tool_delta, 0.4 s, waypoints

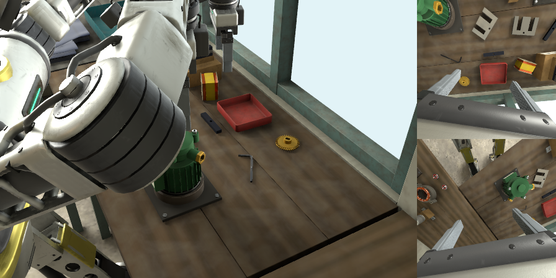R -53 349 559, 0 100 0, -12 0 99, 110. L 22 463 938, 0 100 0, -12 0 99, 110. Base. Camera 679, -2 60 80, 100 3 0

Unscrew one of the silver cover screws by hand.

R500500500500500503500 L498500500501500501500 B499500500
